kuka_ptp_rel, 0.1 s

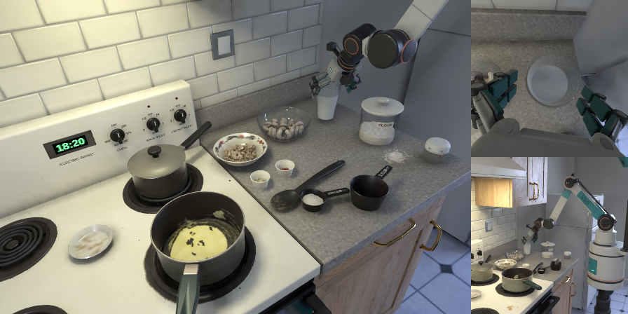R joints 43 46 153 -14 58 -156, 514 -524 120, 25 -51 -82, -90 -44 0, 120. Torso joints 291. Camera 554 569 589, 24 -79 -57, -97 -24 -7

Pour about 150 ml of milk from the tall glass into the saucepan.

PTP_REL {A1 0.14, A2 1.25, A3 0.21, A4 0.08, A5 -0.04, A6 -0.17}
GRIP(120.0)
